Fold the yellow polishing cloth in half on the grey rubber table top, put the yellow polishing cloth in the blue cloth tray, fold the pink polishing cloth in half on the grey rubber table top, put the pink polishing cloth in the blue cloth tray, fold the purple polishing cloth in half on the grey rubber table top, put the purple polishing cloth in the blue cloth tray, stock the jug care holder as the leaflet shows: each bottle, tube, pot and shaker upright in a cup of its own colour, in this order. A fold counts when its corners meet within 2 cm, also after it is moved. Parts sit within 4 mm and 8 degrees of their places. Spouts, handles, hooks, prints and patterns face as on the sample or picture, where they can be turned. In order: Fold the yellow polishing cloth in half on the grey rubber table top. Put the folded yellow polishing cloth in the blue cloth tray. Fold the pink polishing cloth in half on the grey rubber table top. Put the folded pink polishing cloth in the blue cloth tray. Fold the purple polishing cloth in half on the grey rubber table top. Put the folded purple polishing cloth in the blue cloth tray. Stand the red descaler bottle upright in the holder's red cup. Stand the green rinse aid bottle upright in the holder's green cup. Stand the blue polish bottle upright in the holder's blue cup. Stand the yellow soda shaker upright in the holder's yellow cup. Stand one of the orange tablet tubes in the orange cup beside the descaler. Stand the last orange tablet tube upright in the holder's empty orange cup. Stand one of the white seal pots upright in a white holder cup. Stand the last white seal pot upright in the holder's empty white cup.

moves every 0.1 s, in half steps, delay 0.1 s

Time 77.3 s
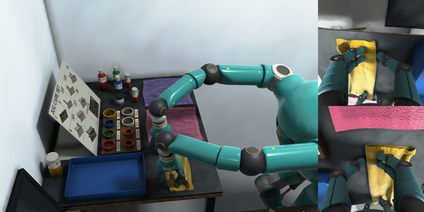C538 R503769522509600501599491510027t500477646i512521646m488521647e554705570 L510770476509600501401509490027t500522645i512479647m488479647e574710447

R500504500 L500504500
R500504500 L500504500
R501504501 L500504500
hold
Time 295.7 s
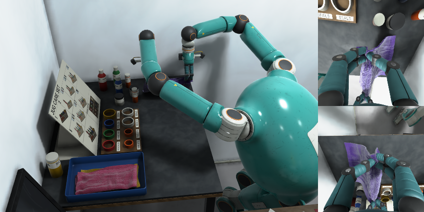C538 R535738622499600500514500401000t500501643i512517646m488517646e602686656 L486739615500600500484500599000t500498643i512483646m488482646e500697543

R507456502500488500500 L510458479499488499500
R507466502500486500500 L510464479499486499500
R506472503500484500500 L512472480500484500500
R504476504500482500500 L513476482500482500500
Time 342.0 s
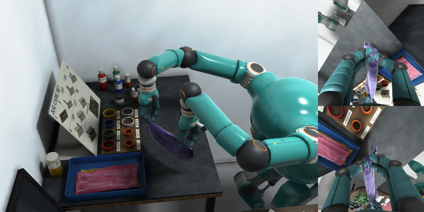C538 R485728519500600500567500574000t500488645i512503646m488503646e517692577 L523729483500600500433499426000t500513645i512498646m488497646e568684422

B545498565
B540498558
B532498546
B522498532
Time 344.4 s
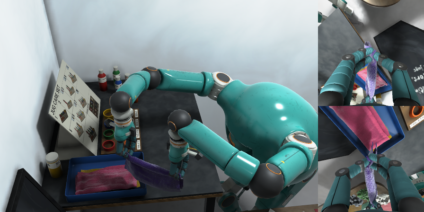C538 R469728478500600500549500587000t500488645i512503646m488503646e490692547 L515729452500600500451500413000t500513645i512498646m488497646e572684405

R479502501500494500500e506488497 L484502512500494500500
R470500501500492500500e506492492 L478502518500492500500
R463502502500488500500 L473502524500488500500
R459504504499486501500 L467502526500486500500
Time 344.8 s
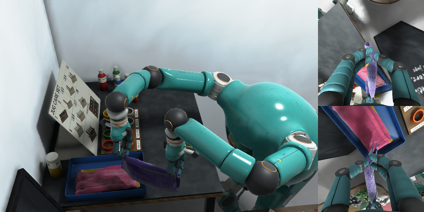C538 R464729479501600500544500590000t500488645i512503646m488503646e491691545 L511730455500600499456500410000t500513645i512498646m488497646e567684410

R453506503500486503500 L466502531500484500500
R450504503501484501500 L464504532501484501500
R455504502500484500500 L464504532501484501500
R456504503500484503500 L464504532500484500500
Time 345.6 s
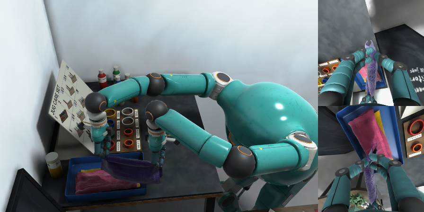C538 R445730480497600499521501598000t500488645i512503646m488502646e494693535 L496731469499600500479500402000t500513645i512498646m488497646e555684425

R469502505498486510500 L470502529501486504500
R470502507498486510500 L471502528501486504500
R469502508498484510500 L471502528500484506500
R470502507498484510500 L471502528500484506500
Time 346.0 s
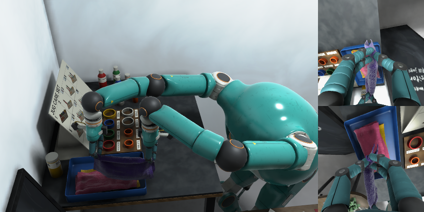C538 R439730481491600498511503599000t500488645i512503646m488502646e494693534 L490731474496600501489501401000t500513645i512498646m488497646e552685430

R473502507498486510500 L473502529501486504500
R473502507498486510500 L473500529501486504500
R474502508497484508500 L473502529501484504500
R474502511497486508500 L473502532501484504500
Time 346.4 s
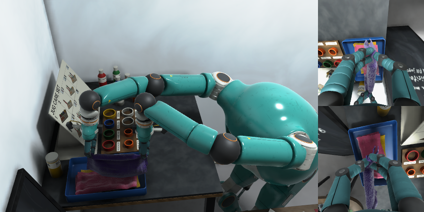C538 R432731483484599495498505600000t500488645i512503646m488502646e493694537 L483732482492600501502501400000t500513645i512499646m488497646e548685440

R473502512498488510500 L474502533501486504500
R473504515498488510500 L474504536501490504500
R473506518497492508500 L475506538500494506500
R473508524497498508500 L475508541500498506500
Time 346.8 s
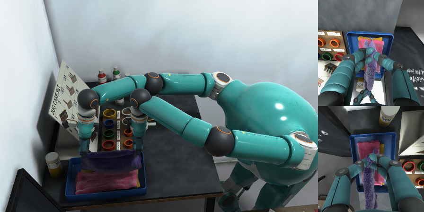C538 R426732486478597491488506599000t500488645i512503646m488502646e491695541 L477733489489599501511502401000t500513645i512499646m488497646e545686450

R475508526497500508500 L477508539500500506500
R478508526496500507500 L480508536501500504500
R483506525497500506500 L484508532501500504500
R485506522497500506500 L487506527
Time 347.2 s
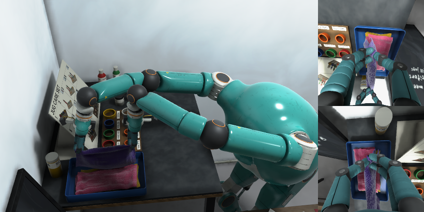C538 R421733491473596489487508599000t500488645i512503646m488502646e489696548 L472734496486599501511502401000t500513645i512499646m488497646e543688457

R488506517499500504500 L491504520500500503500
R491504511500500503500 L494504514
L497502506
hold
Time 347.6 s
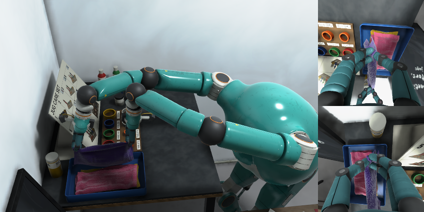C538 R418734495470595488487508599000t500488645i512503646m488502646e488697553 L470735501484599501511503401000t500513645i512499646m488497646e543690463

hold
hold
hold
hold
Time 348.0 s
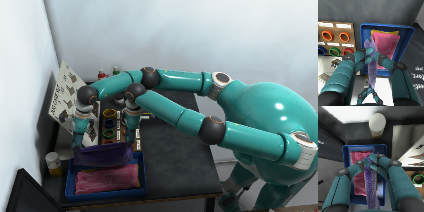C538 R418735495470595488487508599000t500488645i512503646m488502646e488697553 L470735501484599501511503401000t500513645i512499646m488497646e543690463

hold
hold
hold
hold
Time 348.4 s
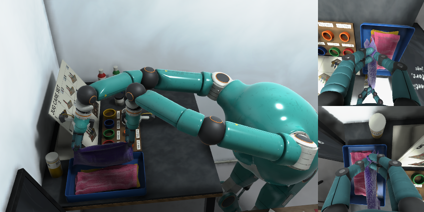C538 R418734495470595488487508599000t500488645i512503646m488502646e488697553 L470735501484599501511503401000t500513645i512499646m488497646e543690463

hold
hold
hold
R503502503 L503502503
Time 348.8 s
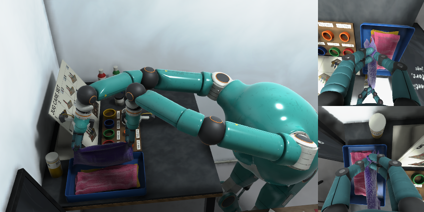C538 R418734495470595488487508599000t500488645i512503646m488502646e488697553 L470735501484599501511503401000t500513645i512499646m488497646e543690463

R506504506 L504504504
R508508509500500497500 L506506506
R508512509501502496500 L506510506500500497500
R506518506501502496500 L504516504
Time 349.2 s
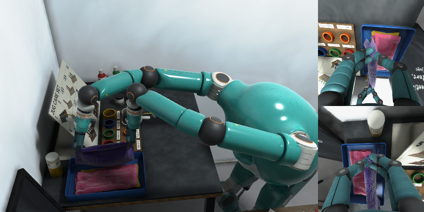C538 R420736496471595488487508599000t500488645i512503646m488502646e487697555 L471736502485599501511503401000t500513645i512499646m488497646e543690462

R504522501 L504520501500498497500
R503524494 L503524494
R503524489 L502526487
R502526484501500499500 L502526482
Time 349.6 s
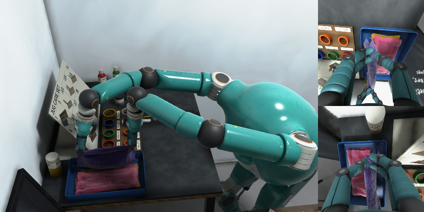C538 R421740496472595489488508599000t500488645i512503646m488502646e487699557 L472741502486599501512502401000t500513645i512499646m488497646e542691461

R502524482 L502524479500500497500
R503522480500500500500 L502522479
R503520480499500501500 L502518479500500497500
R503518477 L503518477
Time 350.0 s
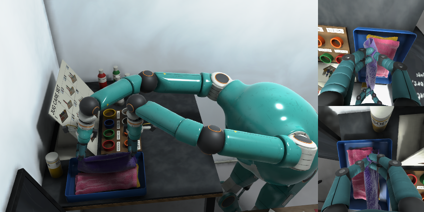C538 R421746492473596489488508599000t500488645i512503646m488502646e487701554 L472746497488599501512502401000t500513645i512499646m488497646e542694456

R502518476499500501500 L505518476500500497500
R502518476 L503518475500500497500
R503518477500500503500 L503518477500500497500
R502518479 L502518476500500497500
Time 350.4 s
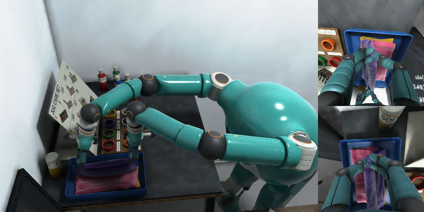C538 R422750486472595489488508599000t500488645i512503646m488502646e487703550 L473750492489599501512502401000t500513645i512499646m488497646e542695451

R502518479499500501500 L500518477500500497500
R503520477499500501500 L502520479500500497500
R502520479 L503520477500500497500
R503520477 L503520477499500496500
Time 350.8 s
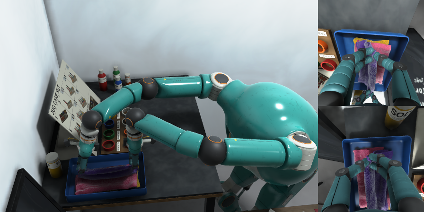C538 R422754481470595488488509599000t500488645i512503646m488502646e487706546 L474755487492600501512502401000t500513645i512499646m488497646e542698446

R503520477499500501500 L502520479
R502520479 L502522479500500497500
R502520482497498503500 L502522479500500497500
R502520482 L502520479
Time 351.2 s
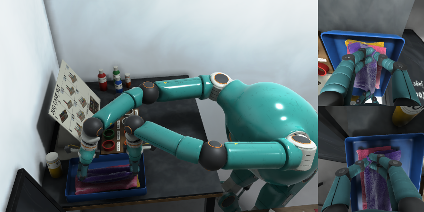C538 R423758477470594487487509599000t500488645i512503646m488502646e488708543 L474759482494600501512501401000t500513645i512499646m488497646e542700444

R500518483497500500500 L502518484500500497500
R502516484 L502516487
R502512490497500500500 L502514487499500499500
R502510493i500490495 L502510490499500499500
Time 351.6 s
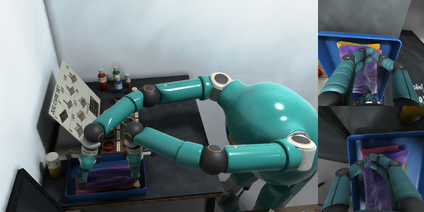C538 R423762473470594486487511599000t500488645i512503646m488502646e488710540 L474763479496600501512501401000t500513645i512499646m488497646e542702442

R500506494 L500508494
L500504497
hold
R500500500
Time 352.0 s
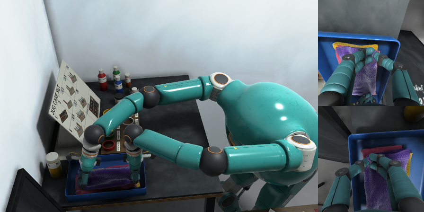C538 R424763472469594485487512598000t500488645i512503646m488502646e488711539 L475764478496600500512501401000t500513645i512499646m488497646e542703441

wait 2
Rt500507496i500496497m500497497 Lt500491496i500504497m500504497
Rt500498499i500508500m500509500 Lt500501499i500491500m500492500
Rt500491501i500516501m500517501 Lt500507500i500483500m500484500
Rt500490501i500517501m500517501 Lt500509501i500482501m500483501
Rm500512501
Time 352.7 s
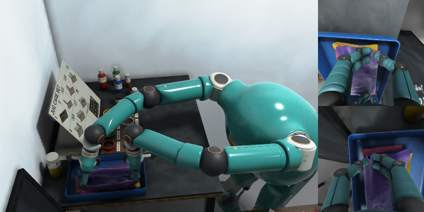C538 R424763472469594485487512598011t500484645i512512646m488512646e488711539 L475764478496600500512500401010t500516645i512489646m488488646e542703441

Ri500505501 Li500494500m500494500
Rt500499500i500501500m500501500 Lt500501500
hold
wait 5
R500498494 L500498494
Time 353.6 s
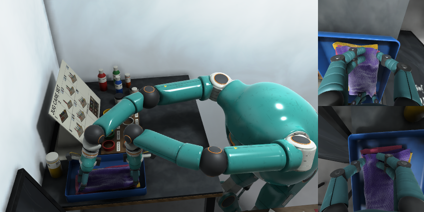C538 R423763472469594485487512598025t500478645i512520646m488520646e488711540 L475764478496600500512500401024t500521645i512480646m488480646e542703441

R500494489 L500494489
R503486483 L503488483
R503482480 L503482480
R503478480 L502476482
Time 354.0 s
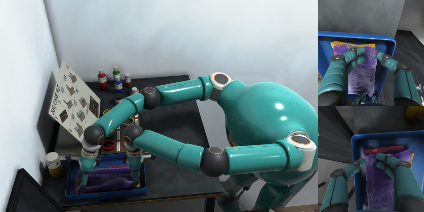C538 R424762470469594485487512598025t500478645i512520646m488520646e490711537 L475763475496600500512500401024t500521645i512480646m488479646e543702440

R502474484 L502474484
R502472493 L502472493
R503472497 L501472499500500503500
R503472503 L500472503500500506500
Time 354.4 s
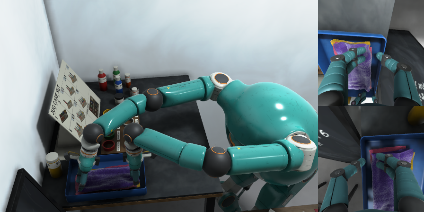C538 R424755467469594485487512598025t500478645i512520646m488520646e492708531 L475757472496600500512501401025t500521645i512480646m488479646e544699437

R506472506 L500472506498500507500
R508472511 L501474510
R510474513 L501476513499500504500
R508478514 L500478514499500504500
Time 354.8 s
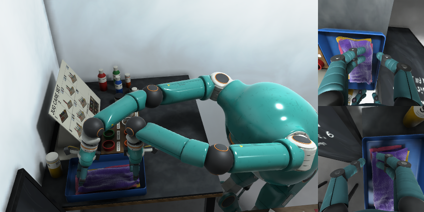C538 R425750468469594485487512598025t500478645i512520646m488520646e492705534 L475751473492600499512500401025t500521645i512480646m488479646e545696437

R505486511 L500484511500500503500
R503492506
R500498503
hold
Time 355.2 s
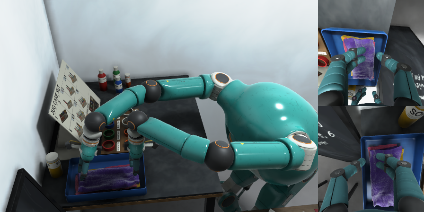C538 R427746471469594485487512598025t500478645i512520646m488520646e490703538 L475748476490600499512500401025t500521645i512480646m488479646e545694438

L501500501
hold
R501500501t500495500i500505500m500505500 L501498499
R507494507501502501500t500490500i500510500m500510500 L504494493500504500500
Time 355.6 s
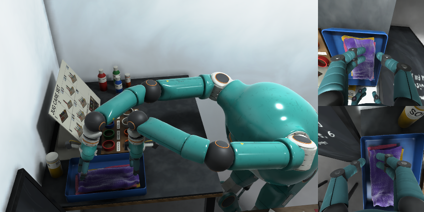C538 R427747471469594485487512598025t500478645i512520646m488520646e490703538 L475748476490600499512500401025t500521645i512480646m488479646e545694438

R515484516504506501500 L512488486499508499500
R528472529506510503500 L522480476499512499500
R536462540506512503500t500498500 L529474469499516499500
R542460549508514503500 L535472467499520499500
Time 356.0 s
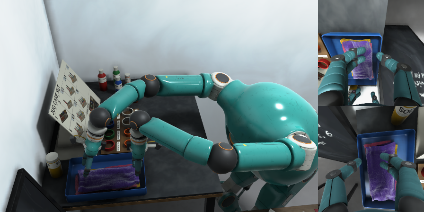C538 R432741477466594490493508599044t500469645i512529646m488530646e489698547 L480744471491600499503499400025t500521645i512480646m488479646e548691432

R546462556511516503500 L537472464497522497500
R547468560511516503500 L537476464499522496500e529482461
R544476563508518503500 L536482465499522496500e526482467
R543482564506520503500 L535486467499522496500e526488467
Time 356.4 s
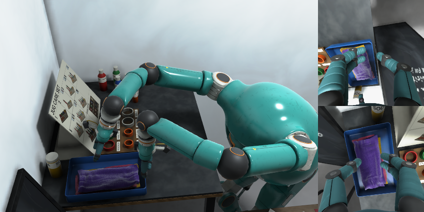C538 R441735488463593500504502600044t500469645i512530646m488530646e488693556 L487739464492600499488499401025t500521645i512480646m488479646e553688425

R541488566504520501500 L536488468499522496500e525496465
R540490567503522500500 L534490469499522496500
R538492569501522501500 L533492471499522496500
R538494571501522501500 L532494472499520496500
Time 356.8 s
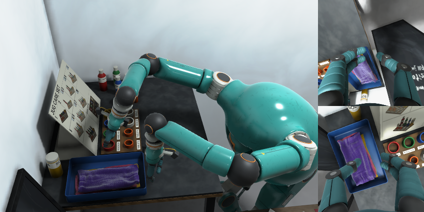C538 R450732503461592508520500598044t500469645i512530646m488530646e489690569 L495737457495600500471498404025t500521645i512480646m488479646e559687417

R538494574501522501500 L532494472500520497500
R537494576501520501500 L533494474500522497500
R537494576501520501500 L533496477499522496500
R533496571500520500500 L529496481499520496500
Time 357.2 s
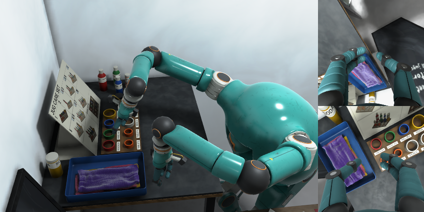C538 R459730522461591515537500593044t500469645i512530646m488530646e492689587 L503735451497600500454499411025t500521645i512480646m488479646e566687410

R526498564501518499500 L524498482499516496500
R519500551503514500500 L517500486500512497500
R514500534501510501500 L511500492500508497500
R507500516
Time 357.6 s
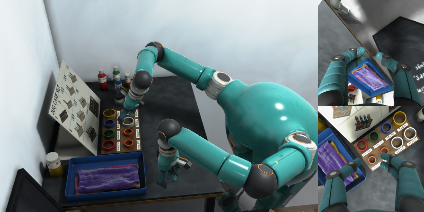C538 R464730533462591520546500589044t500469645i512530646m488530646e495689594 L507735448499600500446499416025t500521645i512480646m488479646e568687407

R501500504 L501500499500502500500
hold
hold
R496498510
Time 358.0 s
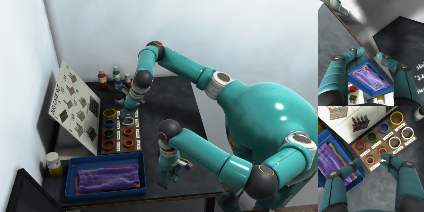C538 R464730534463591520548500588044t500469645i512530646m488530646e495689596 L507735448500600500445500417025t500521645i512480646m488479646e569687406

R490498524
R484498541
R479498553
R475496569
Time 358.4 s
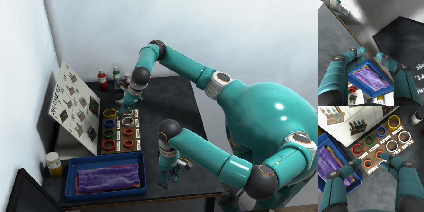C538 R461730541463591520548500588044t500469645i512530646m488530646e497690600 L507735448500600500445500417025t500521645i512480646m488479646e569687407

R470496579
R467498587
R467498587
R467498590
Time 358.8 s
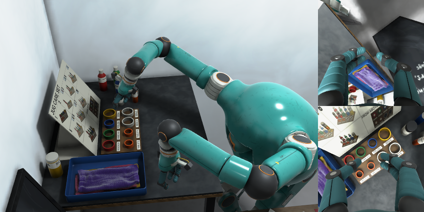C538 R455729559463591520548500588044t500469645i512530646m488530646e504693613 L507735448500600500445500417025t500521645i512480646m488479646e569687406

R469498589
R467498590
R467498587
R469500589
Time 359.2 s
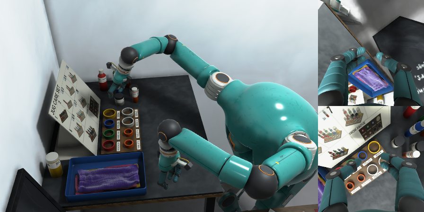C538 R448729578463591520547500588044t500469645i512530646m488530646e512695623 L507735448500600500445500417025t500521645i512480646m488479646e569687406

R469500589
R469498589
R469498589
R469502589
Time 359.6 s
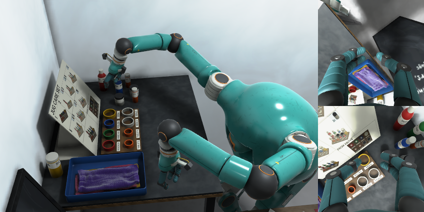C538 R440729600463591520547500588044t500469645i512530646m488530646e520697630 L507735448500600500445500417025t500521645i512480646m488479646e569687406

R470504590e515508513
R470506590e508510509
R469508589
R470512587
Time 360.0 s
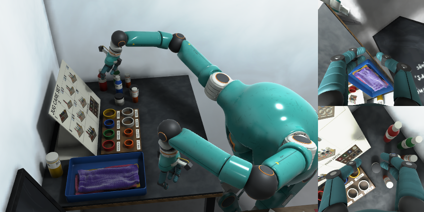C538 R434730618464591519547500588044t500469645i512530646m488530646e522698631 L507735448500600500445500417025t500521645i512480646m488479646e569687407

R473514582
R478514572
R481512560
R485508545
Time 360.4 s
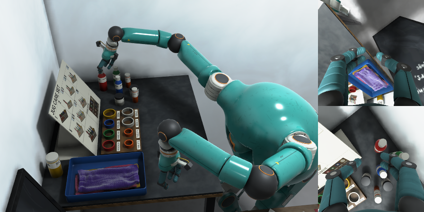C538 R428733635464591519547500588044t500469645i512530646m488530646e522698631 L507735448500600500445500417025t500521645i512480646m488479646e569687407

R491504528
R496502513
R499502504
hold
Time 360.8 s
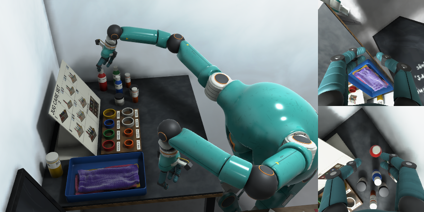C538 R427734640463591519547500588044t500469645i512530646m488530646e521698631 L507735448500600500445500417025t500521645i512480646m488479646e569687407

hold
R499502504
R497504511501500501500
R494510517
R494514520
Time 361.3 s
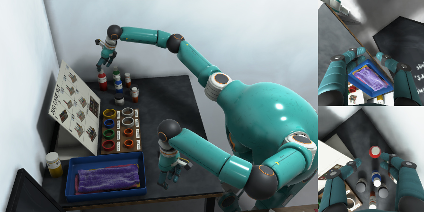C538 R426734641463591520547500588044t500469645i512530646m488530646e521698631 L507735448500600500445500417025t500521645i512480646m488479646e569687407

R491516517
R491516517
R493518513
R493518510
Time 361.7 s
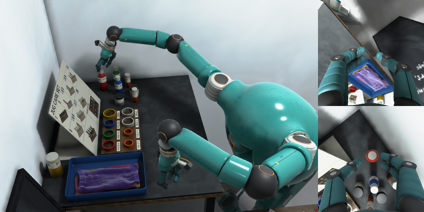C538 R424738645463591520547500588044t500469645i512530646m488530646e520699630 L507735448500600500445500417025t500521645i512480646m488479646e569687407

R490520507
R491520506
R493518504
R494514503
